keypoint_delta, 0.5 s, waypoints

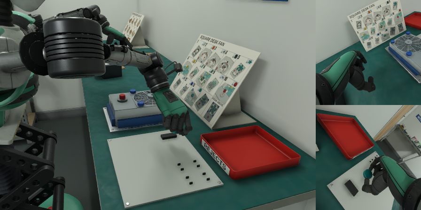R 59 386 642, 0 100 1, 65 1 -76, 15, tips 17 25 106, 17 67 108, 6 44 67, -9 41 60, -21 40 54. L -171 263 1101, 6 95 -30, -98 0 -22, 31, tips 16 -15 107, 16 -78 107, 6 -43 74, -10 -40 66, -22 -39 59. Base. Camera 433, 1 42 91, 100 -2 0

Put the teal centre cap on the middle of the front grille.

R446455659492500479506500519t499502499i500497499m500500500r500500500l500500500 L500501500504499501495499499t499500500i500500500m500500500r500500500l500500500 B500500500
